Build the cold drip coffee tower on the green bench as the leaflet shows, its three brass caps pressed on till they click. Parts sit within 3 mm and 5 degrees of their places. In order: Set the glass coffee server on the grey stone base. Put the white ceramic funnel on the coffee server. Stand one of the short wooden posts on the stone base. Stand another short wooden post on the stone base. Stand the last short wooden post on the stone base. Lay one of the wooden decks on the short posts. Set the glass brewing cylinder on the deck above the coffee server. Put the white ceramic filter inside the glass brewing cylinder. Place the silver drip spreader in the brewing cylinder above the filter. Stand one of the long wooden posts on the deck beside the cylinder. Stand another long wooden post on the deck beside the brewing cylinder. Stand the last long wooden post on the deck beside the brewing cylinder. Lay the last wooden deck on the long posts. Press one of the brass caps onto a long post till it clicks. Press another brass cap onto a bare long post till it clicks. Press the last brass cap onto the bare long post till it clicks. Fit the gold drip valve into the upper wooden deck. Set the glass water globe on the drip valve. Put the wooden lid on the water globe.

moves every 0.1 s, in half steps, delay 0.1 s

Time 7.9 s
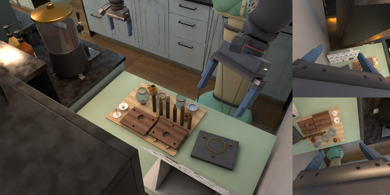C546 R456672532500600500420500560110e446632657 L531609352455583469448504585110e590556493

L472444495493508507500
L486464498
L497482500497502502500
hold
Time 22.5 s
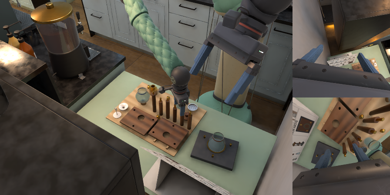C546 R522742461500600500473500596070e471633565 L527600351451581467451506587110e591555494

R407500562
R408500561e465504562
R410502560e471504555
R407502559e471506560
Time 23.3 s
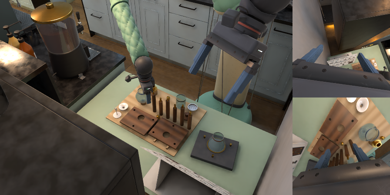C546 R479745487500600500473500596070e453631600 L527600351451581467451506587110e591554494

R416520555
R420526550
R431532544
R434542545
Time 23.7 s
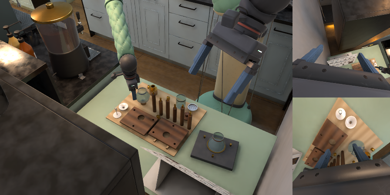C546 R460751498500600500473500596070e450634611 L527600351451581467451506587110e591555493

R444550538
R450560533
R461566525e510546480
R469576522
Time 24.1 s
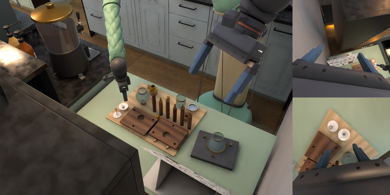C546 R448763506500600500473500596070e450641615 L527600351451581467451506587110e591555493

R482572513
R491564509
R498544504
R501516502
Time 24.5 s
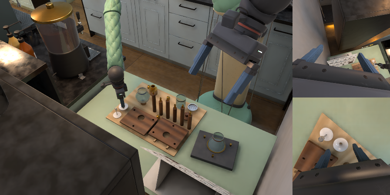C546 R444778508500600500473500596070e451648612 L527600351451581467451506587110e591555493

hold
hold
hold
hold
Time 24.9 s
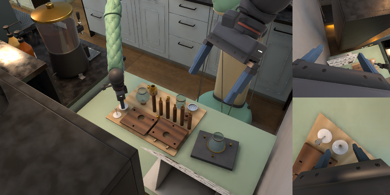C546 R444779508500600500473500596070e451649612 L527600351451581467451506587110e591555493

hold
R504496499
hold
R504494499
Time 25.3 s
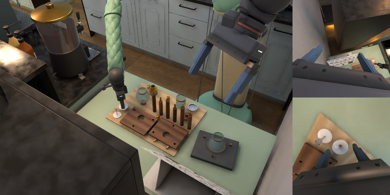C546 R444779508500600500473500596070e452649612 L527600351451581467451506587110e591555493

hold
hold
R503516500
R504536499
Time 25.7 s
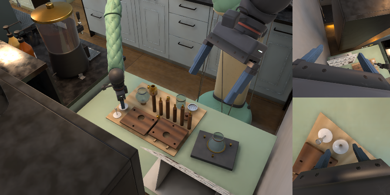C546 R444779508500600500473500596070e451648612 L527600351451581467451506587110e591555493

R506542501
R503532500
R503516500
hold
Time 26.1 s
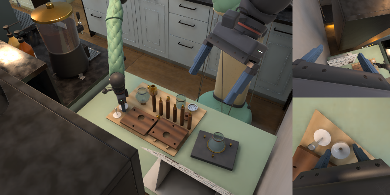C546 R444788508500600500473500596070e453654609 L527601351451581467451506587110e591555493

hold
R502496503500500500494
hold
R503496500500500500494
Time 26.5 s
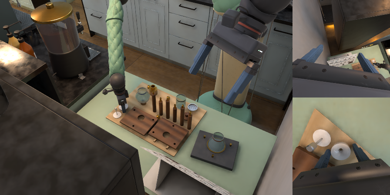C546 R444788508500600500473500596064e453654609 L527600351451581467451506587110e591555493

hold
R503496500500500500494
hold
hold
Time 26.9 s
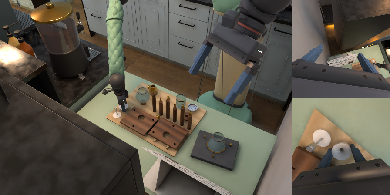C546 R444788508501600500473500596057e453654609 L527600351451581467451506587110e591555493

hold
R503496500501500502494
hold
R503496500
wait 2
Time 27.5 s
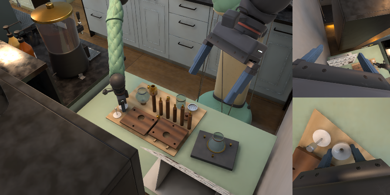C546 R444788508500600500473500596057e453654609 L527600351451581467451506587110e591555493

R503470500
R504442499e498478497
R514412492498502501500e493460497
R530398486500504500500e494456495
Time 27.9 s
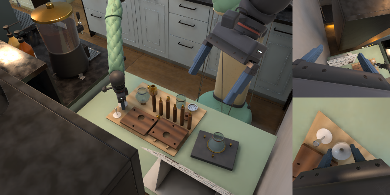C546 R445778507500600500474500597057e451647612 L527600351451581467451506587110e591555493

R547400473500506500500e498464484
R562408463e503470470
R575424456502504499500e509478454
R582440453502506499500e514486443
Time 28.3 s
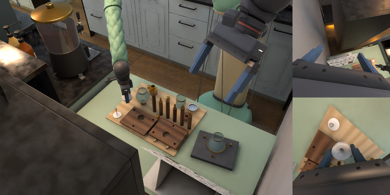C546 R457759500500600500477500597057e451637610 L527600351451581467451506587110e591555493

R589450446
R591456445500504500500
R598464445500504500500
R595472447500506500500e528504426
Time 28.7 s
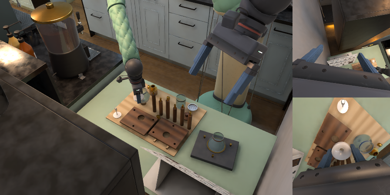C546 R476751489500600500481500598057e454634599 L527601351451581467451506587110e591555493

R598476445500506500500e533506420
R599478442500504500500e539510413
R600478441500504500500e541512416
R597480443500506500500e544516417
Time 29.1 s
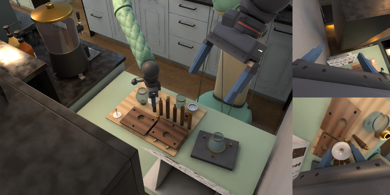C546 R496747477500600500485500599057e460633584 L527600351451581467451506587110e591555493

R597480443e547514417
R599480442499504498500e552514414
R598480445500504500500
R599478442498506501500
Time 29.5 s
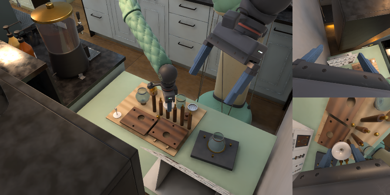C546 R517743464500600500488500599057e469633569 L527600351451581467451506587110e591555494

R595480444
R600480443500504500500
R600482443500504500500
R599486442500506500500
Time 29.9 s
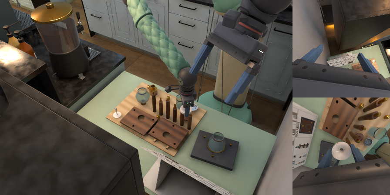C546 R537740452500600500491500600057e481634554 L527600351451581467451506587110e591555494

R592492446497506500500e572520429
R590498448497504500500
R578504454500504500500
R566512462500504500500
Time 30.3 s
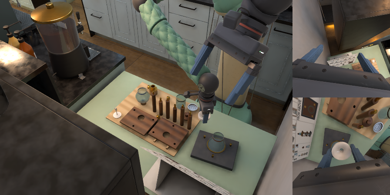C546 R555740441500600500495500600057e494636541 L528600351451581467451506587110e591555494

R558522468
R553532472498502501500
R543544477498504501500
R533552484
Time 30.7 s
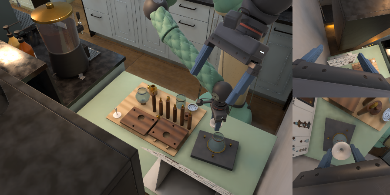C546 R567748434499600500497500600057e506642534 L528600351451581467451506587110e591555494

R519554492499502498500
R510550497499502498500
R503526500
hold
